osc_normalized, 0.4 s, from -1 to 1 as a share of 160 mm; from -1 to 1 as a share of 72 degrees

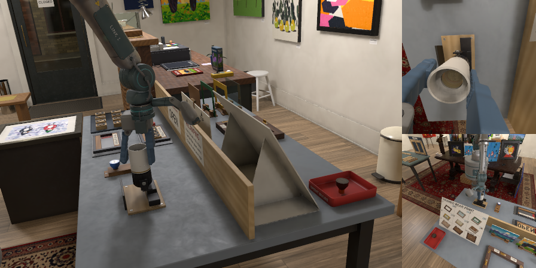R 595 -62 127, 1 0 -100, 62 -79 1, 64. Base. Camera -1 -817 559, 69 63 -36, 65 -76 -7

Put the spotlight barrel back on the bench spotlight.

[0.000, 0.000, 0.000, -0.001, 0.000, 0.005, -0.77, 0.000, 0.000, 0.000]
